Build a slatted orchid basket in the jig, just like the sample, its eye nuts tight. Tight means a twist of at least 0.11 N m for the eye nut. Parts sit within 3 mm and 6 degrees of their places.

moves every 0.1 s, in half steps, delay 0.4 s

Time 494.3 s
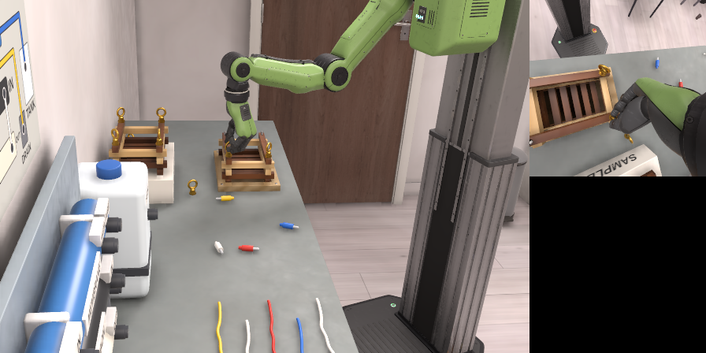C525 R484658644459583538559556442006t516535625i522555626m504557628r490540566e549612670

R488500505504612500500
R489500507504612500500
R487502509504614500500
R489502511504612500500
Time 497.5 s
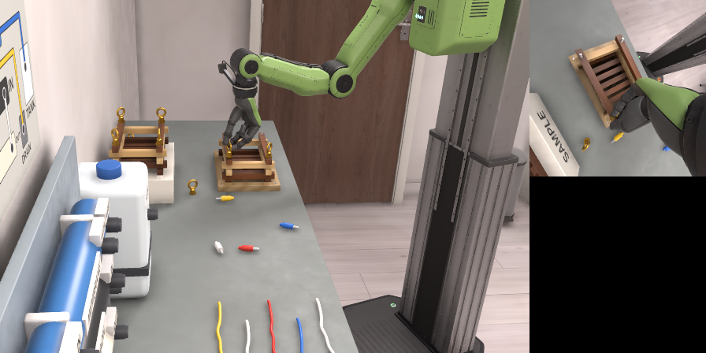C525 R483658646452580463564561548008t514534626i522556626m504557628r490540566e555620678

R480498504512402497500m502503498
R478498498511396493500t501501500i501501500
R479498496509394493500m501499500
R481498494505394493500
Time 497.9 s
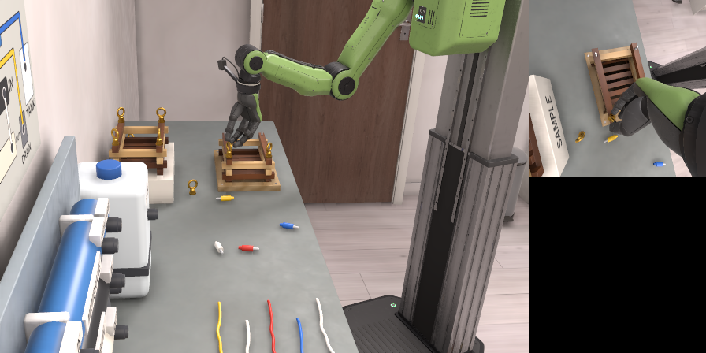C525 R484655647461578451544563564019t514529625i522562626m504564628r490540566e556622681

R483500492503392494500
R485500487502392496500
R488500485500390496500
R492500481499390494500
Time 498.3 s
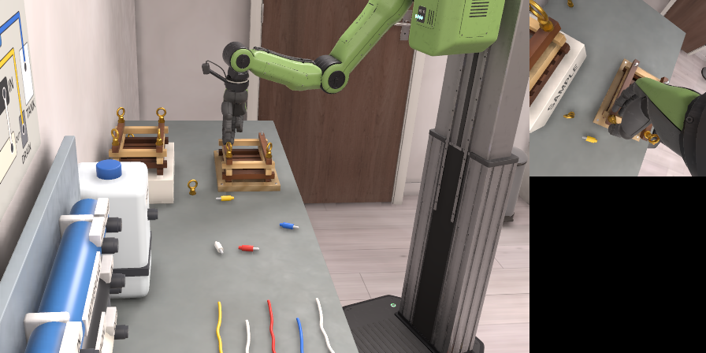C525 R481655646505583444490556582025t515527624i523566625m506567626r490540566e549617681

R494500481499388494500
R500500480498388496500
R504500479496386496500
R508500481496386498500
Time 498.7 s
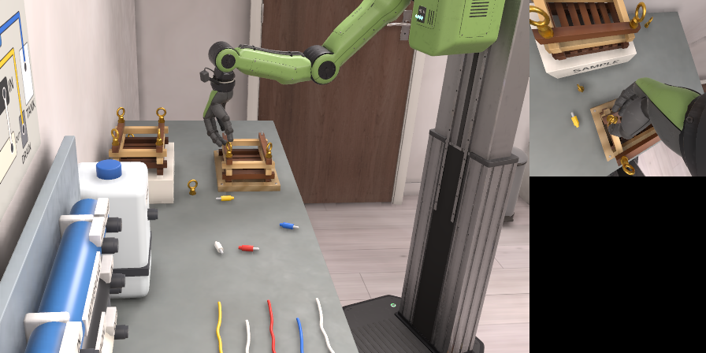C525 R480656645546582466436557552024t515527624i523566625m506566626r490540566e541610678

R510498483496386500500
R515498486496384498500
R519498488496384498500
R521500492496386498500
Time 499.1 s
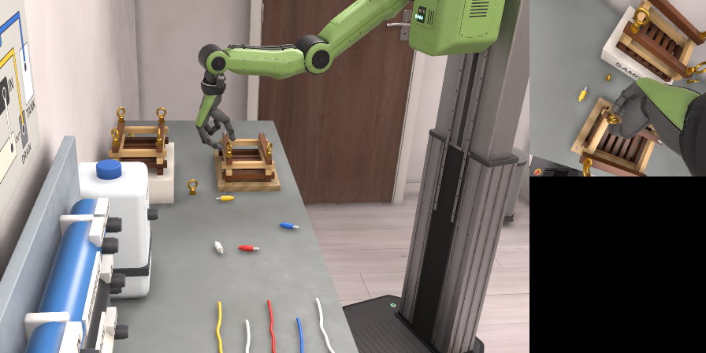C525 R480656643559580511421560489024t515527624i523566625m506566626r490540566e536601673

R522500498496386500500
R520500502496386500500
R521500506496388500500
R517500510496390502500
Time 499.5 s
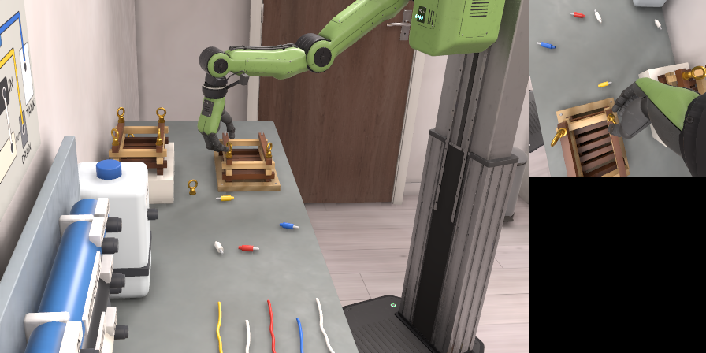C525 R482655641532581550457559432024t515527624i523566625m506566626r490540566e538600668

R516500514496390504500
R512500517496392504500
R508500519498392504500
R504502522499392508500
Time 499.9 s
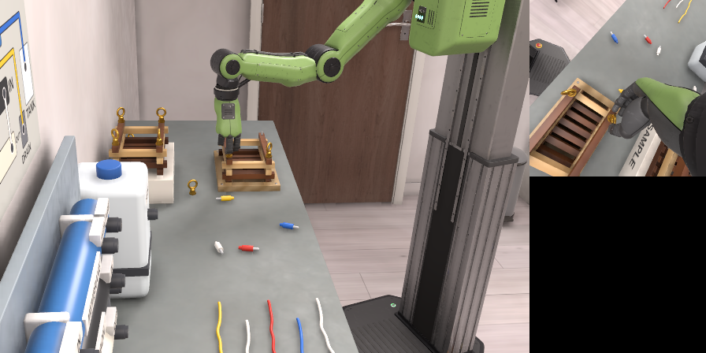C525 R484655642486582555522557420024t515527624i523566625m506566626r490540566e544607668

R502504522499396510500
R496506517501412508500
R489508511504430504500
R484512506504452502500
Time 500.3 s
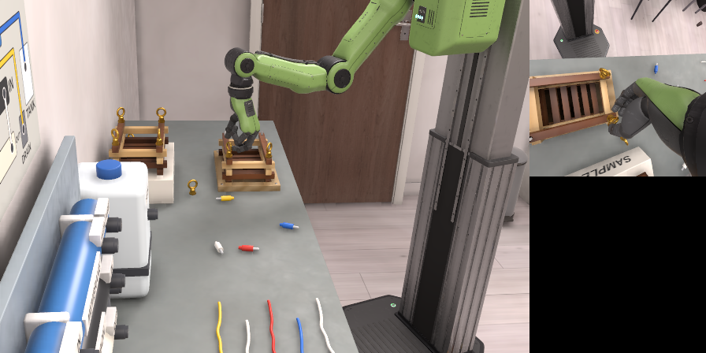C525 R486655643449582525571556458024t515527624i523566625m506566626r490540566e552615671

R486514503504470500500
R492510501502484498500
hold
R500500500500500500500
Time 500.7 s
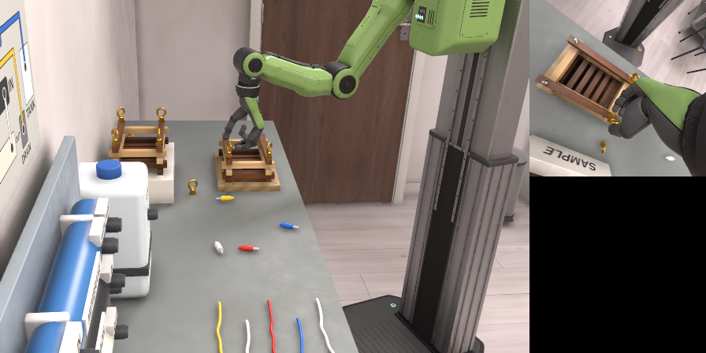C525 R485656645440579488579561509024t515527624i523566625m506566626r490540566e556620675

hold
Rt501508500i498493500m498493500
Rt501512500m498492501
Ri499493500m498491500
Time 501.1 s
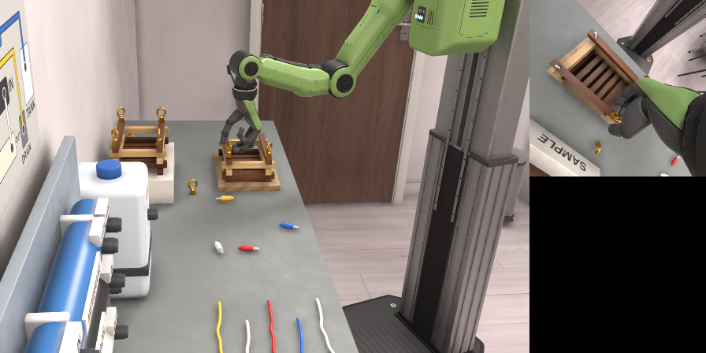C525 R483658645443580481577560522024t515527624i523566625m506566626r490540566e554619676

Rt500509499i499493499m499491499
Rt500512498i499495500m500490498
Rt500515496i499494500m501489497
Rt500519494i500493499
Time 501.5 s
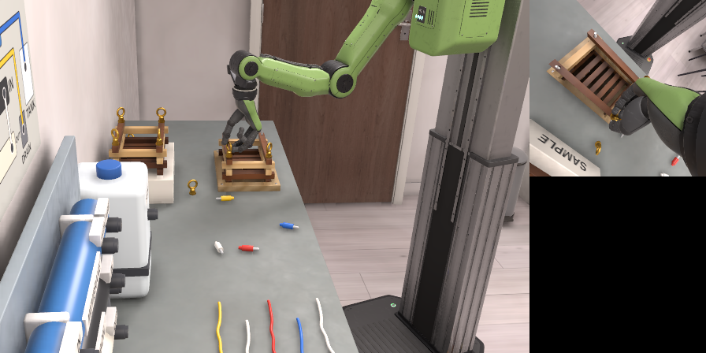C525 R483658645443580481577560521012t516534625i522560625m504561627r490540566e554619676

Rt499519493i500490497
Rt498518493i500489496
hold
hold
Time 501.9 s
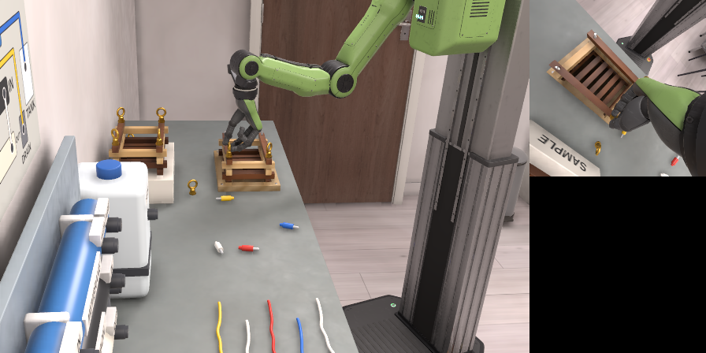C525 R483658645443580481577560521007t516536626i521557627m503558628r490540566e554619676

hold
R498500496500518500500
R497500494498542500500
R499500490498570498500
R499500488500592496500
R497500488500604496500
R495500488502606498500
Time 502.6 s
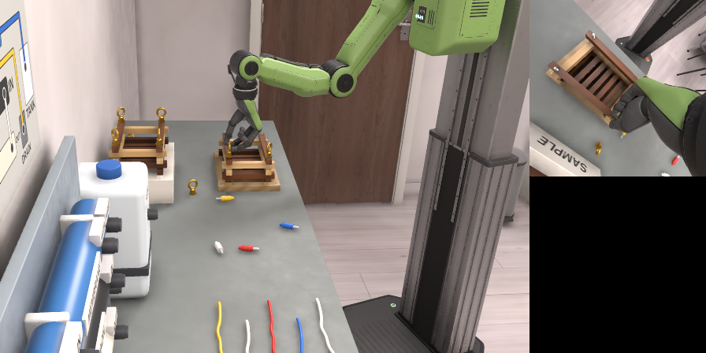C525 R484658645443581484579559518006t516535625i522555626m503557628r490540566e554619675

R493500489502608498500
R491500491502608498500
R489502493504608498500
R487502495504610498500
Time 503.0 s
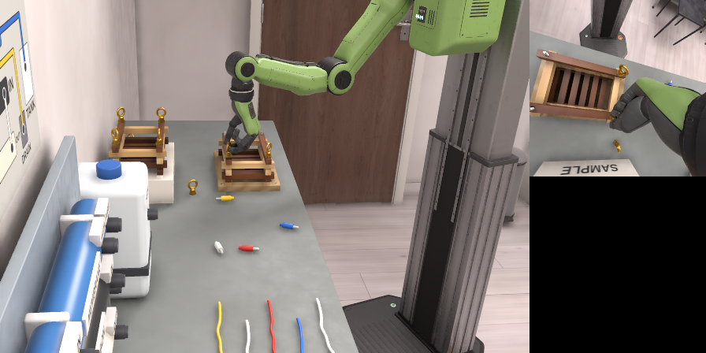C525 R484658644446582519576557469006t515535625i522555626m503557628r490540566e551615672

R486502497504610500500
R486502501504612500500
R486502505504612500500
R487502507504612500500
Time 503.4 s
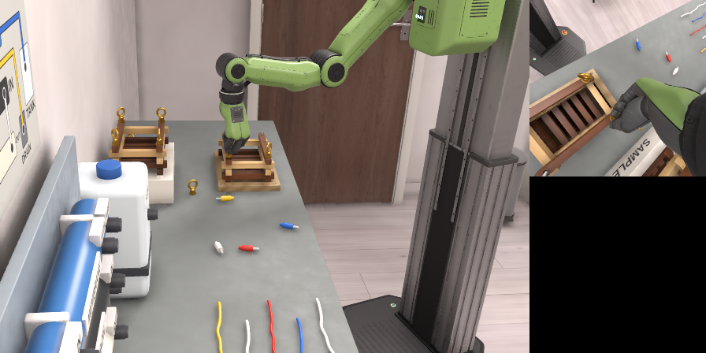C525 R484658643478582552533557424006t515535625i522555626m503557628r490540566e546609669

R487502509504612500500
R489502513504614500500
R493500515504614502500
R495500515504612502500
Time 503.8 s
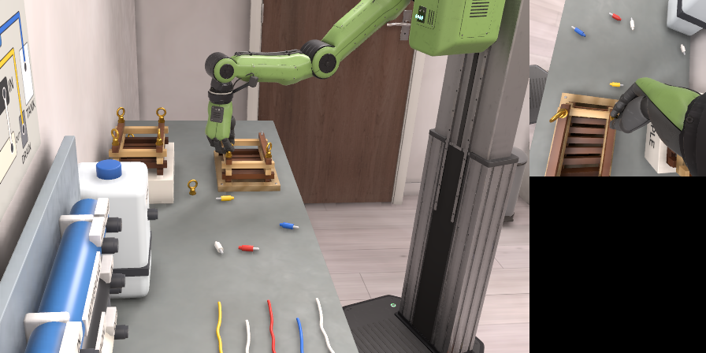C525 R483658642524581554469559426006t515535625i522555626m503557628r490540566e540603669

R498500516502610502500
R499500514502610502500
R503500514502610502500
R507500513500610502500
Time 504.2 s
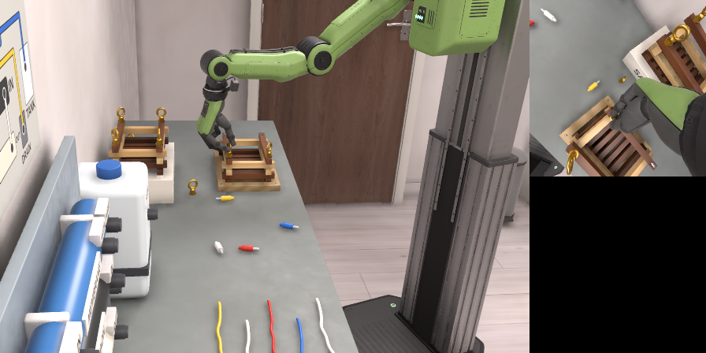C525 R482658642556580520424559474006t515535625i522554626m503557628r490540566e538603672

R509500511500610504500
R511500509498608502500
R513500505498606502500
R514502503496606502500
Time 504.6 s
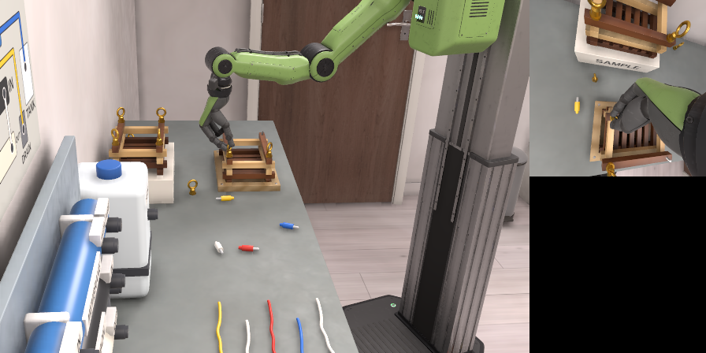C525 R481658644552582475428557538006t514535625i522554626m503557628r490540566e541609677

R514502499496606502500
R514502497494604501500
R513502493494604501500
R511502491494602501500
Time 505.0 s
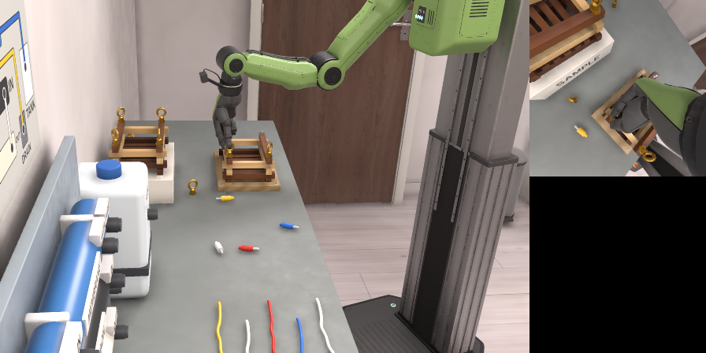C525 R481658645517583446475556579006t514535625i522554626m503557628r490540566e547616680

R509500489494586499500
R505500489496564498500t497507498
R501500492498534500500t498511497
R499500494t499516495
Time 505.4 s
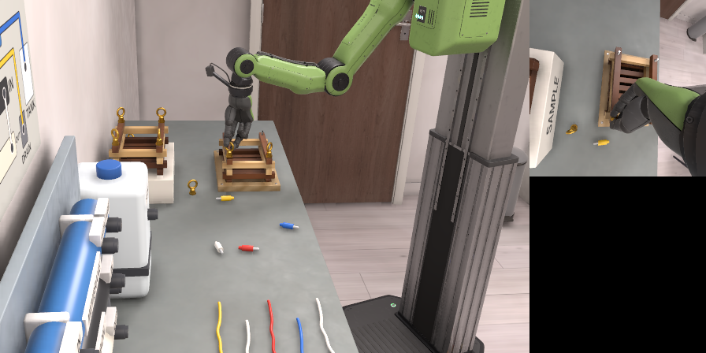C525 R482658646472581448535559573006t515535625i522554626m503557628r490540566e553619680

Rt500521493
Rt501526490
Rt500522492i499495498m501493497
R500498496498496502500t500507498i500498499m500497499
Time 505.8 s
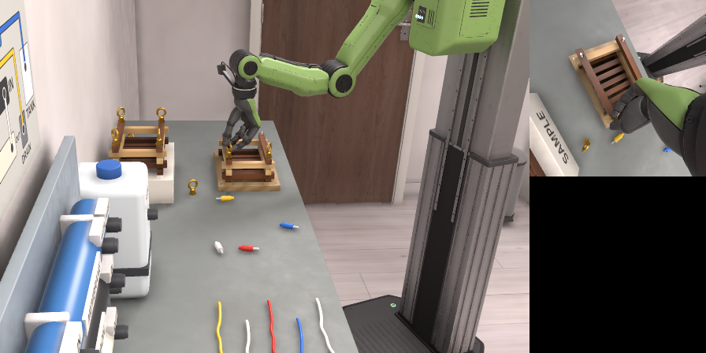C525 R483659646452580465565560547007t514533626i522553625m503557628r490540566e554620678

R502496498498492502500t500498501i500500499m500500499
R506490503499486506500t499496500i500501499m499501499
R509484507499478508500t499496500i499502500m499503500
R505488510501458508500t500495499i499504500m499505500
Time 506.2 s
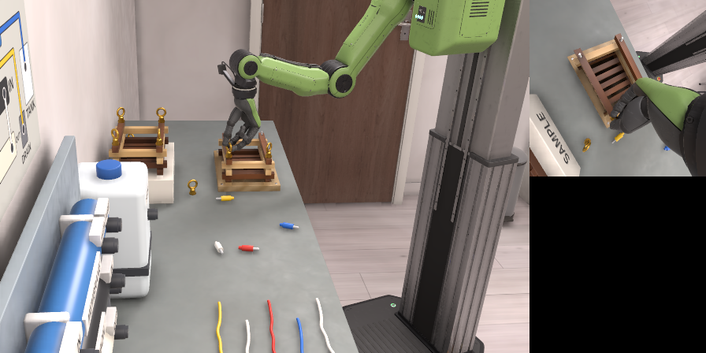C525 R483658646452580465565560546006t514535625i522554626m504557628r490540566e554620678

R495494509505436506500t500493499i500511500m501510499
R484498506508416501500t501496499i501509500m502507498
R478498504512402497500t501499499i502506500m503504499
R478498500512396495500
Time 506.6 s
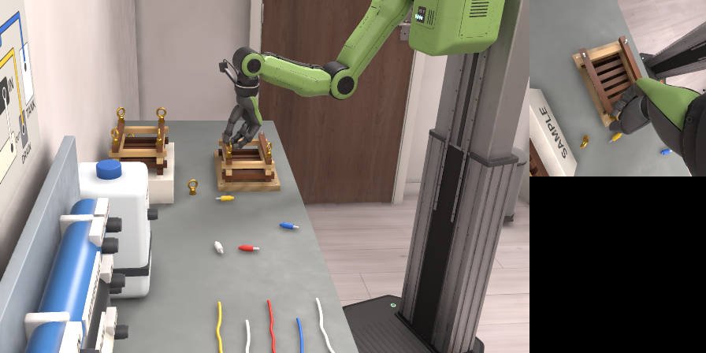C525 R484657646453578459559562552011t514531626i522556625m503559627r490540566e556621679

R479498496509394493500t500501500m501499500
R481498492505394493500
R483498490503392494500
R485500487501392494500m501500500
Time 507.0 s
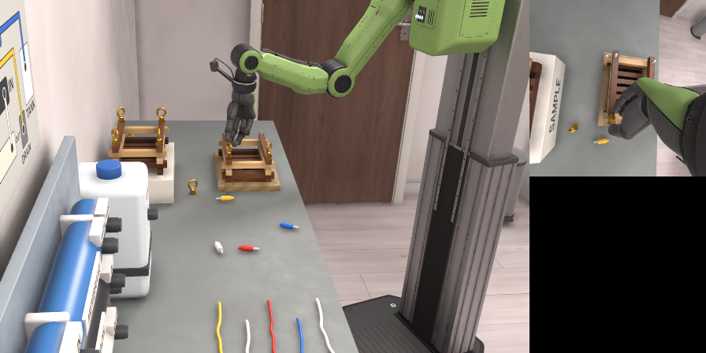C525 R482656647481580444519559578026t515526625i523566625m505567626r490540566e553620682

R486500485500390496500
R492500483500390496500
R496500480498388496500
R500500480498388496500
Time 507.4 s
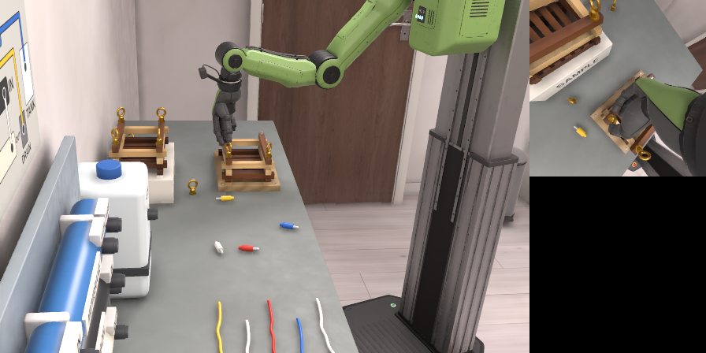C525 R480656646528583451460556573025t515527624i523566625m506566626r490540566e545613680

R504500479498388496500
R508500481496386498500
R512498483496384498500
R515498486496384498500
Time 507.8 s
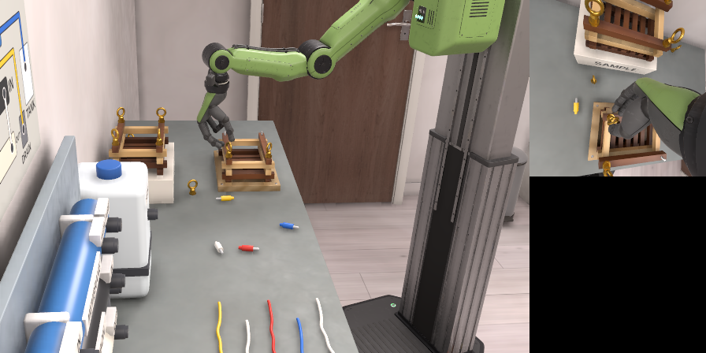C525 R479656644557581487422558522025t515527624i523566625m507566626r490540566e538605676

R517498488496386498500
R521502492496386498500
R522500498496386500500
R520498502494386501500
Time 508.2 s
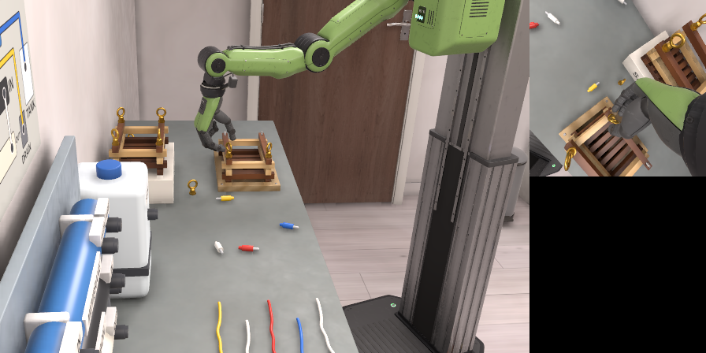C525 R481656642550580533433560456025t515527624i523566625m507566626r490540566e536600670

R521498506496386500500
R517500510496390502500
R516502514496390504500
R512500517496392504500
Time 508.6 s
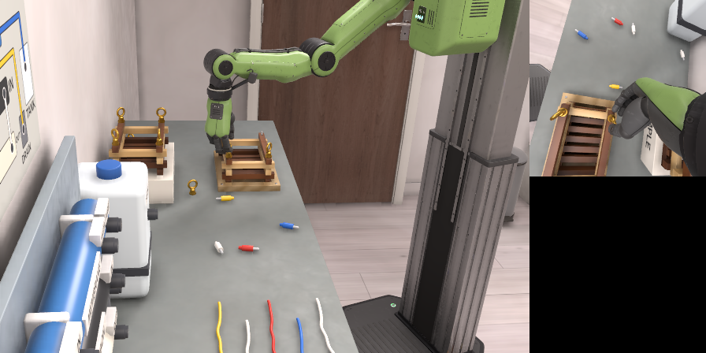C525 R483656641510581557488558419024t515527624i523566625m507566626r490540566e541603667

R510500519498392504500
R504502522499394508500
R500504522499396510500
R496506517501410508500
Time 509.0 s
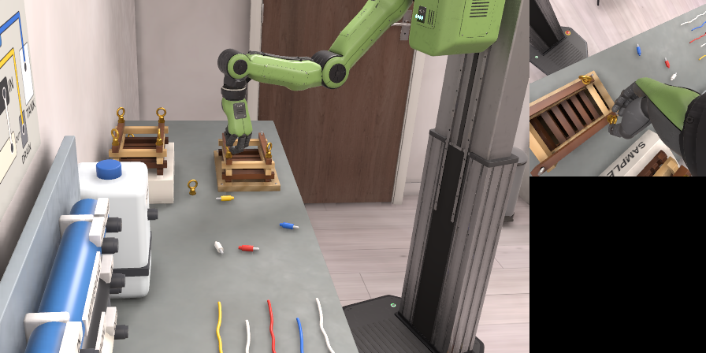C525 R485656642465583543551556434024t515527624i523566625m507566626r490540566e549612669

R491510513504430504500
R487512507504452500500
R486514501504470500500
R490508499502486500500
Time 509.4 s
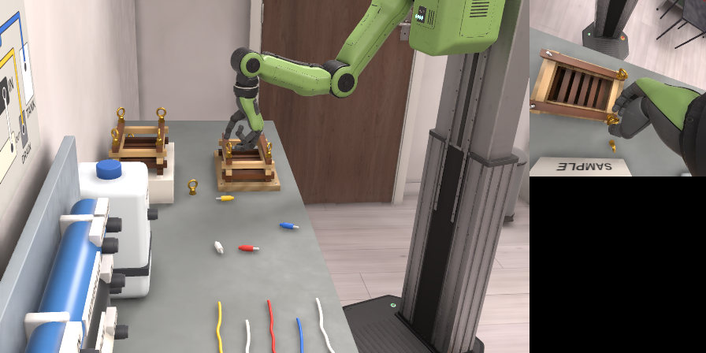C525 R486656644441580503579559487024t515527624i523566625m507566626r490540566e555619673

R496502500
R500500500500500500500
hold
R500500500t501508500i498493500m497493500
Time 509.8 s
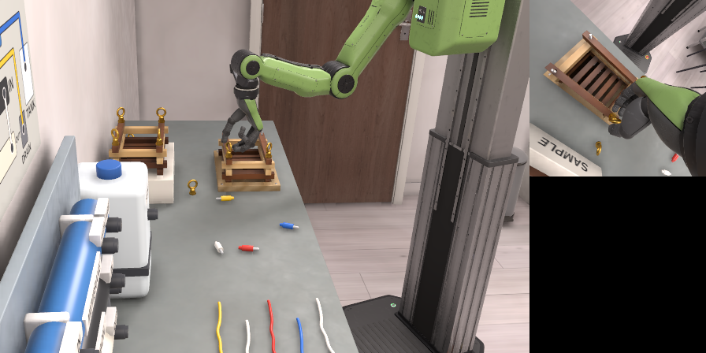C525 R484658645443580482578560519024t515527624i523566625m507566626r490540566e555619676

Rt501512500m497492501
Ri498493500m498491500
Rt501510499i499493499m500490498
Rt500513497i500495500m501489497
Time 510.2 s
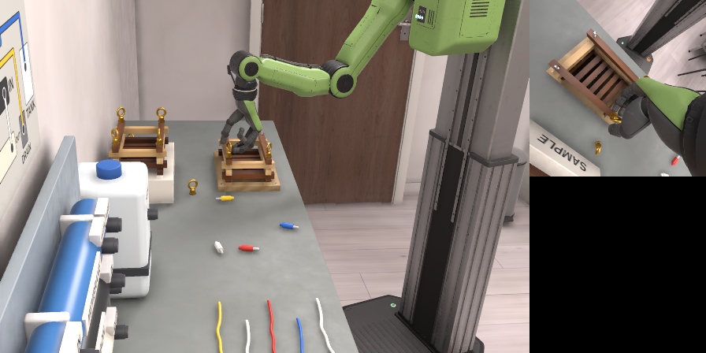C525 R483659645443580481577560521024t515527624i523566625m507566626r490540566e554619676

Rt500517495i500494499m501488496
Rt500521494i500493499
Rt500523492i499493499
Rt499523491i499492498
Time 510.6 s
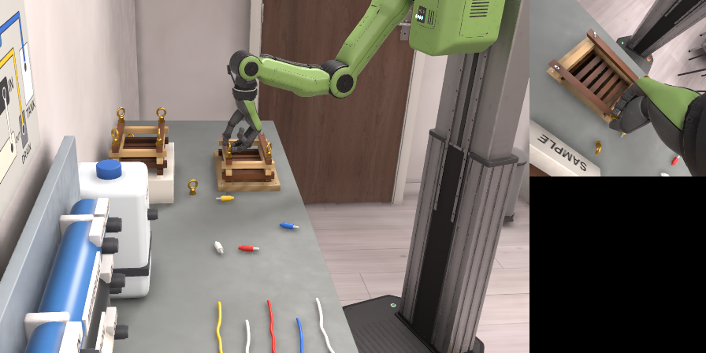C525 R483659645443580481577560521008t516535625i521558625m503559627r490540566e554619676

hold
hold
R500502498500518500500
R500502496498540500500
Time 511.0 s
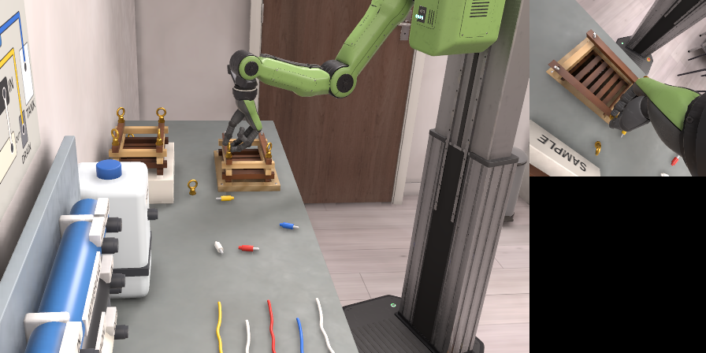C525 R483658645443580481577560521006t516536626i522557627m504558628r490540566e554619676

R499502492498570498500
R499502488500592496500
R497502488500604496500
R495502488502606496500
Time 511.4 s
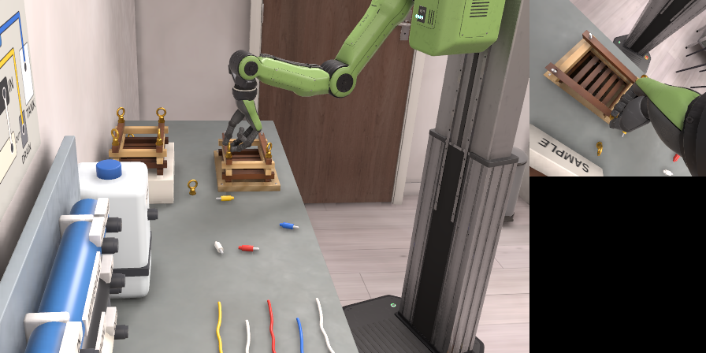C525 R483658645442581486579559514006t516536626i521556627m504558628r490540566e554619675

R493502489502606498500
R491502491502608498500
R489502493504610498500
R487502495504610498500
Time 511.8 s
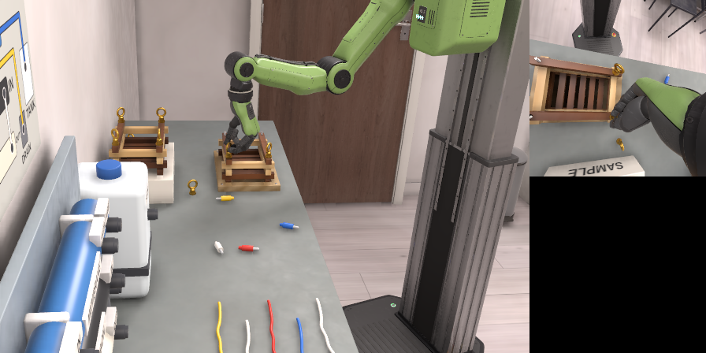C525 R484658644449582524573557461006t516536625i521556627m504558628r490540566e551615672

R488504497504610500500
R486504501504610500500
R486502503504612500500
R487502507504614500500t496505498
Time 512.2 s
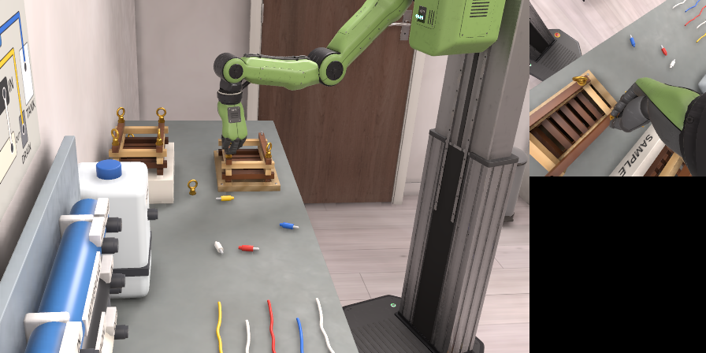C525 R484658643489582556517557420006t516536625i521556627m503558628r490540566e544607668

R489504509504614500500t496508497
R491502513504612500500t497512495i500494498
R491500513504612502500t498519493i500497499m501492496
R495500515504612502500t499524491i500498499
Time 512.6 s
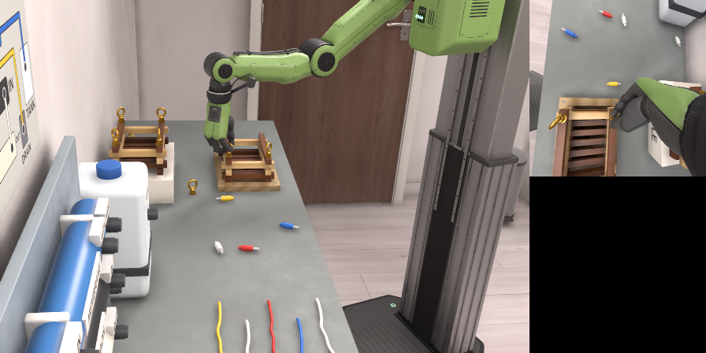C525 R483658642529581551461559429006t515536626i521556627m503558628r490540566e540603669

R499500514502612504500t500528489
R501500514502610504500
R503502514502610502500
R505502512500610502500
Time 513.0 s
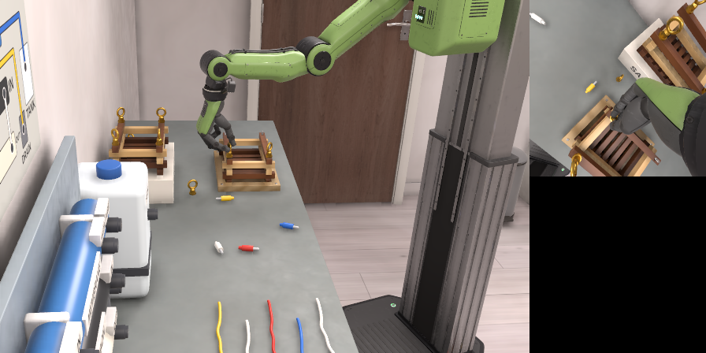C525 R481659643558580515422560482007t514534625i521554626m504556627r490540566e538603672

R507502509500608502500
R509502507498608502500
R511502505498606502500
R514502503496606502500
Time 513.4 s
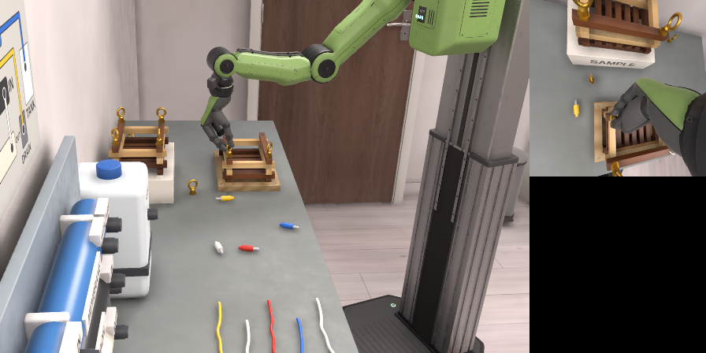C525 R481658644549582470432557546006t514537625i522557626m504558627r490540566e542609677

R514502499494606503500
R514504497494606501500
R513502493494606499500
R513504491494602499500
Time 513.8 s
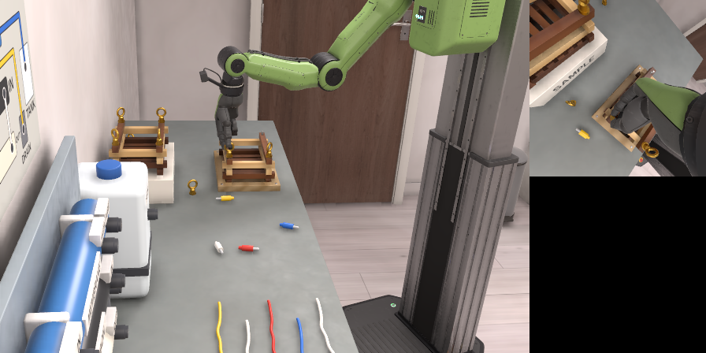C525 R481658645511582445482557580006t515537625i522557627m504557627r490540566e547616680

R513504489494584499500
R515504492496562498500t495490504
R513502493498534498500t494483505
R509500493t494479504i500497499
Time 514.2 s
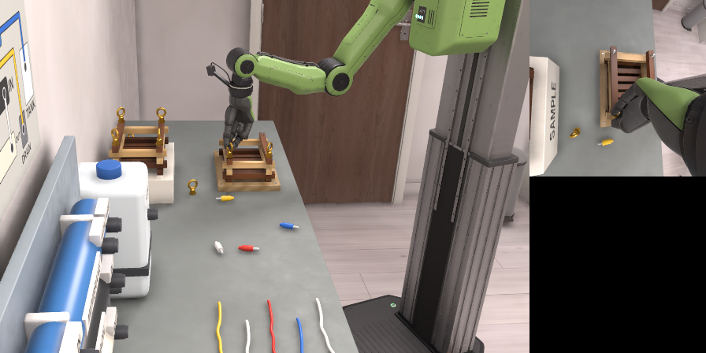C525 R481658646467580450542560568000t514544623i522557627m505551624r490540566e552619680

Rt497495500i500500499m500501500
Rt500507498i500501500
Rt501508498
R505496493500494500500t500498500i500499500m500500501
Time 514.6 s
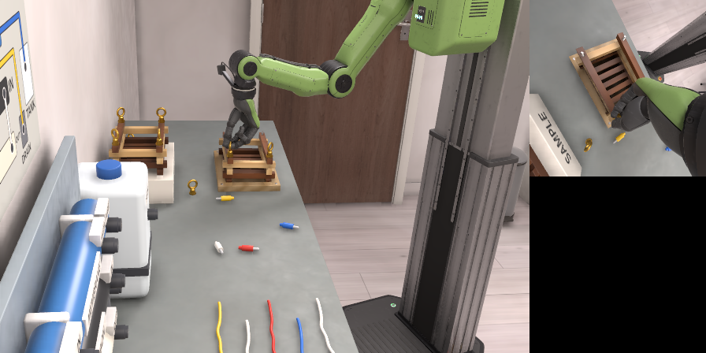C525 R482659646451580465565560546001t511534626i522553625m505548623r490540566e554620678

R508492495498490502500t499492502i500499500m500501500
R512488499498486504500t499491501i500501500m500502500
R512484503499478506500t500493500i499503500m500504500
R507486505501458506500t500494500i500504500m499505501
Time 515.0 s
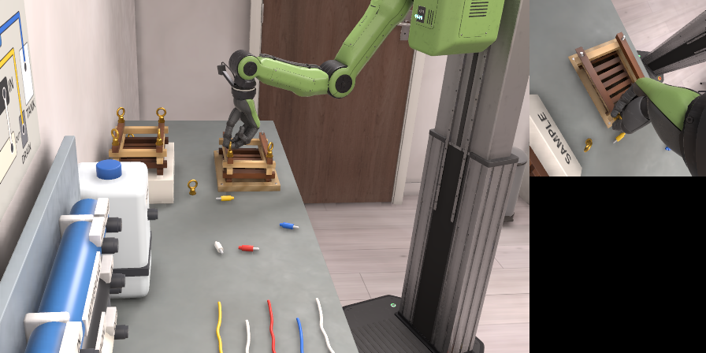C525 R482659646451580465565560546001t510535625i522554625m505548623r490540566e554620678

R497492506505436506500t503494499i500513500m500517502
R488496505508414501500t504499499i501514499m501519502
R480496502510400497500t504503499i502511499m502515501
R478498498510396495500t503504499i502501500m501504501
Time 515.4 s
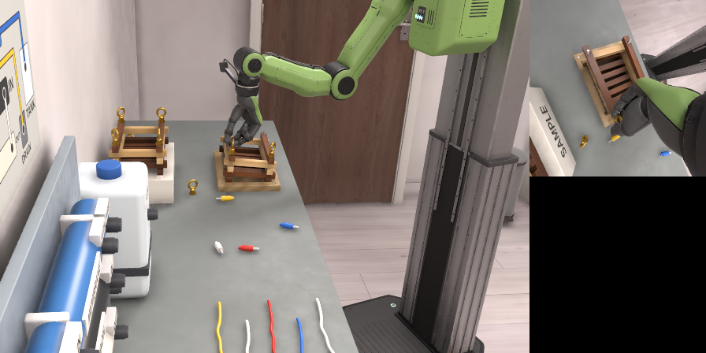C525 R484657646454578458556563554013t509525626i522556625m505550622r490540566e556621679

R479498496509394493500i501497501m501498501
R481498494507394493500t501502499
R483498490504392496500t501501500i500498500
R485500487502392496500
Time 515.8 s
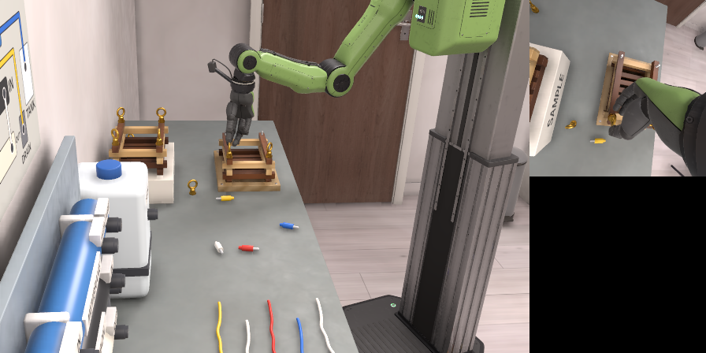C525 R482656646487581443512559580031t513524625i523571625m506569625r490540566e553620681

R486500485500390496500
R490500483500390496500
R496500480497388494500
R500500480498388496500
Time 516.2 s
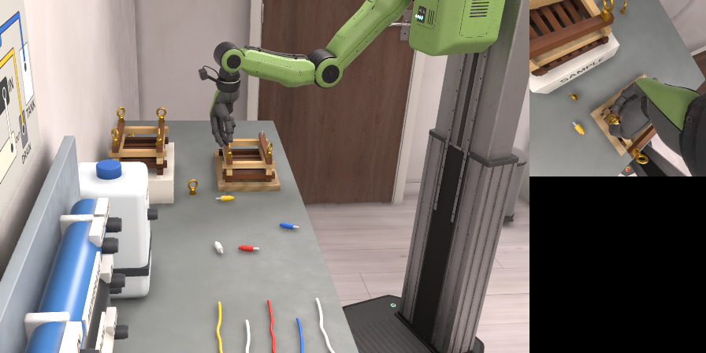C525 R480656645533583454453556568025t515527624i524567626m506567626r490540566e545613680

R504500479496386496500
R508500481496386498500
R512498483496386498500
R515498486496386498500
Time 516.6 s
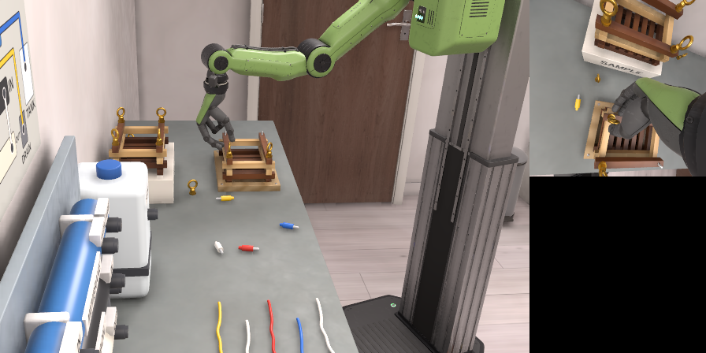C525 R480656643559581493421559514025t515527624i524567625m506567626r490540566e538605676

R517498488496384498500
R521500492496384498500
R522500498496386500500
R520500502494388501500
